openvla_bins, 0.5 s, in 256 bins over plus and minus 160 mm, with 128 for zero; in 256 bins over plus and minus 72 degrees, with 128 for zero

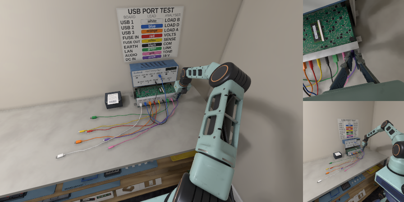R 195 -25 998, -8 50 86, 97 -16 18, 11. Base. Camera 1555, 0 -74 -67

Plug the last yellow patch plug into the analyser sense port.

126 118 112 128 127 127 33 128 128 128
